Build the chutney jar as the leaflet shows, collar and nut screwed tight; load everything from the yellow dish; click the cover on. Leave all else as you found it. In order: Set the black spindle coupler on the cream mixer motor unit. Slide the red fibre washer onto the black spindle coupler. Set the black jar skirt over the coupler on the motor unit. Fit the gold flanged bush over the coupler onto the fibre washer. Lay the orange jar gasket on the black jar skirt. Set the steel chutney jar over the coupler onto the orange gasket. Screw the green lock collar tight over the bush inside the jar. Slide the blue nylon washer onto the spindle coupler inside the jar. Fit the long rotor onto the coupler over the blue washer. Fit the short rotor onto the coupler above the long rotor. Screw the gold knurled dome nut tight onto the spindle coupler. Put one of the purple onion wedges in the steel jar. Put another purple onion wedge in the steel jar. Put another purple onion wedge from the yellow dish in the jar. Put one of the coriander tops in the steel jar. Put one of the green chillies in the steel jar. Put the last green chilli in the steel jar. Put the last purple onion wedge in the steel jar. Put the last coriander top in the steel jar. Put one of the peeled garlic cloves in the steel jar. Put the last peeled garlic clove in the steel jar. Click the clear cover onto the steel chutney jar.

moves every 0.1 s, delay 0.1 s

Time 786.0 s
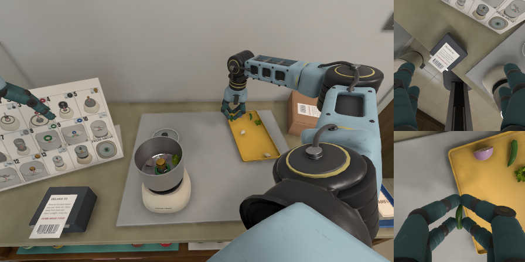C546 R534624392500600504599500488000t518495630i519508630m481510631r481489631e580554329 L406568319500600500569500573112t519566631i519434631m481434631r481566631e427530247 E454546

R462462448503500500500
R462462448503500500500
R462462448
R462462447502500499500
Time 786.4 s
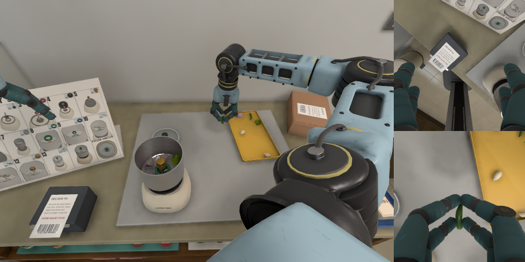C546 R523612377501600509599500488000t518495630i519508630m481510631r481489631e584550327 L406568319500600500569500573112t519566631i519434631m481434631r481566631e428530247 E454546

R462462447502500499500
R462461447503500499500
R462462448503500500500
R462462448503500500500
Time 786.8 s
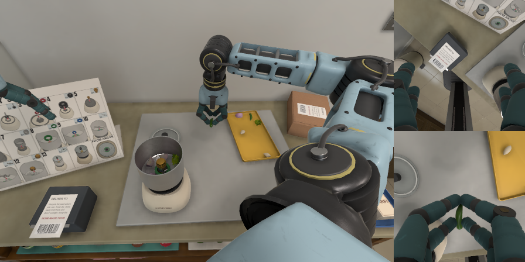C546 R511601361501599512599500488000t518495630i519508630m481510631r481489631e582551328 L406568319500600500569500573112t519566631i519434631m481434631r481566631e428530247 E454546

R462462448502500500500
R461462447502500500500
R461464446503500500500i500496499e453509526
R460470445503500499500e447507527
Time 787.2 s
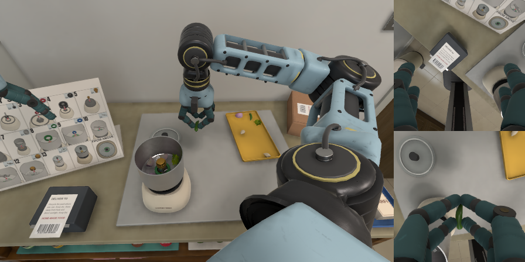C546 R499589345501599515599500488000t518495630i519508630m481510631r481489631e572554335 L406568319500600500569500573112t519566631i519434631m481434631r481566631e428530247 E454546

R459484444503500499500e444502524
R460500445503500499500e445497520
R466518453e454494513
R475531464502500500500e469498508
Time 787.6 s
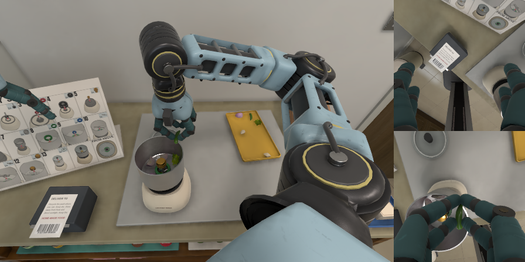C546 R487587329502598519599500488000t518495630i519508630m481510631r481489631e555554341 L406568319500600500569500573112t519566631i519434631m481434631r481566631e428530247 E454546

R485533478e482502503
R493529488
R497518494
hold
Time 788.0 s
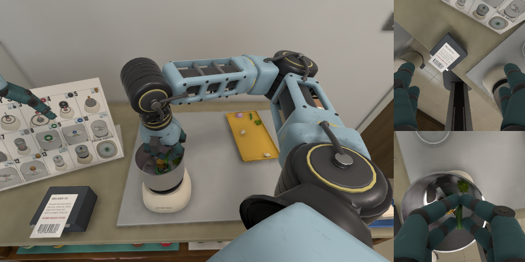C546 R483597324502598520599500488000t518495630i519508630m481510631r481489631e551555342 L407568319500600500569500572112t519566631i519434631m481434631r481566631e428530247 E454546

hold
hold
hold
hold
Ri500497498
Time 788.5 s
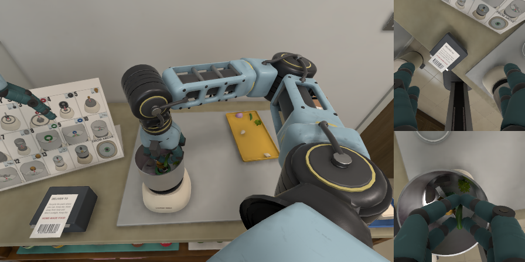C546 R483598324502598520599500488000t518495630i519508630m481510631r481489631e551555342 L407568319500600500569500573112t519566631i519434631m481434631r481566631e428530247 E454546

Rt500498500i500500499m500498499r500502499
Rt500492501i500506500m500503500r500497500
Rt500488501i500510501m500506500r500494500
Rm500506500r500494500
Rt500494500
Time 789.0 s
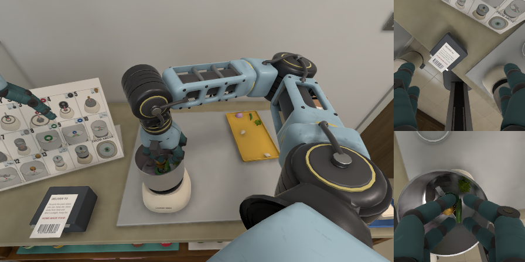C546 R483598324502598520599500488015t518484631i519516631m481515631r481485631e551555342 L407568319500600500569500573112t519566631i519434631m481434631r481566631e428530247 E454546

Rt500498500i500502500
hold
Ri500499500
hold
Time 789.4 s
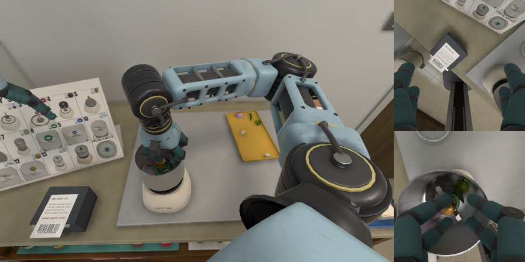C546 R483598324502598520599500488019t518482631i519518631m481517631r481483631e551555342 L407568319500600500569500573112t519566631i519434631m481434631r481566631e428530247 E454546

hold
R501490499t500499500i500502500m500502500r500498500
R503481502500503501500
R511475510500513503500t500499500
R521475520499525505500
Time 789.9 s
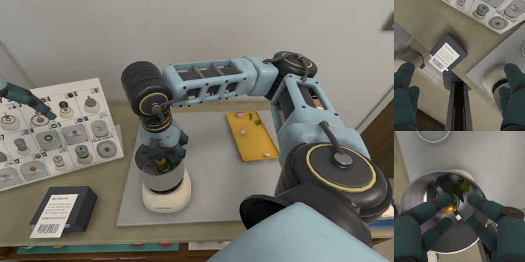C546 R483594325502598519599501486021t518482631i519519631m481518631r481481631e552554342 L407568319500600500569500573112t519566631i519434631m481434631r481566631e428530247 E454546

R530482530499536507500
R536492537498544508500
R540504541498548508500
R541512542498549508500
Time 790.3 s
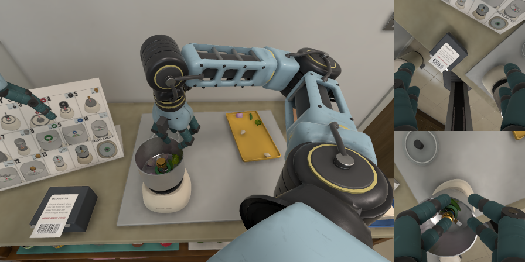C546 R492590334501599517587507450022t518481631i519519631m481519631r481481631e567552338 L407568319500600500569500573112t519566631i519434631m481434631r481566631e428530247 E454546

R541518542498550507500
R540521541498550507500
R540522541498550507500
R541522541499549506500
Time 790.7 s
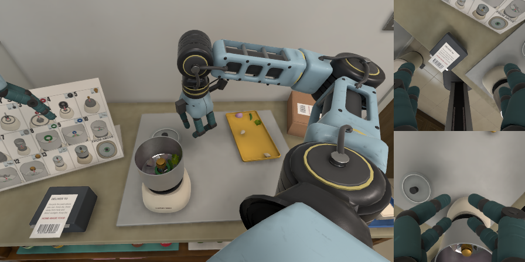C546 R504595348501599513548511413022t518481631i519519631m481519631r481481631e580551330 L406568319500600500569500573112t519566631i519434631m481434631r481566631e428530247 E454546

R541522542499549506500
R541522542498550505500
R541522542498550505500
R540522542498550505500
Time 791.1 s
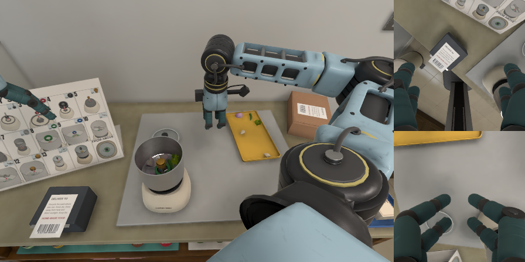C546 R517603361501600509495509401022t518481631i519519631m481519631r481481631e587549324 L406568319500600500569500573112t519566631i519434631m481434631r481566631e427530247 E454546

R541523542498550504500
R541523541498550504500e503503499
R541522541498550503500e499505501
R540522541498550503500
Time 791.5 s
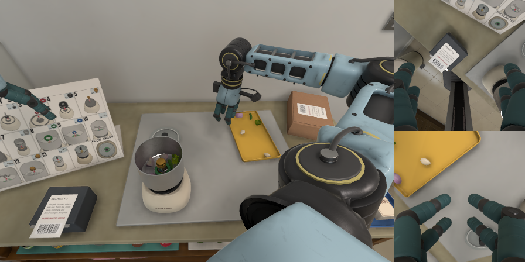C546 R529610375500600506444505417022t518481631i519519631m481519631r481481631e588549322 L406568319500600500569500573112t519566631i519434631m481434631r481566631e428530247 E454546

R539522541498550502500
R539522542498550502500
R539523542498550502500
R540523541498550501500
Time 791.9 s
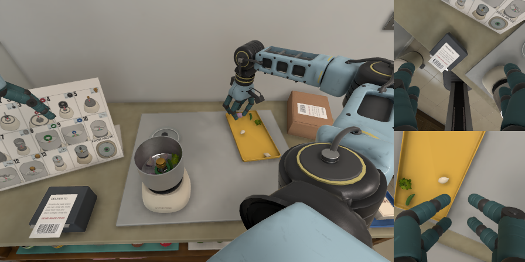C546 R542617388500600502409500459022t518481631i519519631m481519631r481481631e585551325 L406568319500600500569500573112t519566631i519434631m481434631r481566631e428530247 E454546

R539522541498550501500
R538522540498548500500
R534521535498544500500
R528521529499537499500
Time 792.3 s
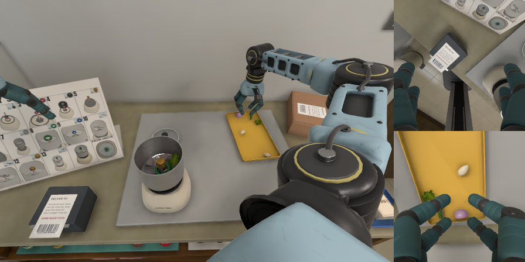C546 R554624402499600499401499511022t518481631i519519631m481519631r481481631e578555331 L406568319500600500569500573112t519566631i519434631m481434631r481566631e428530247 E454546

R519520520499526499500
R511519512500516499500
R505513505
hold
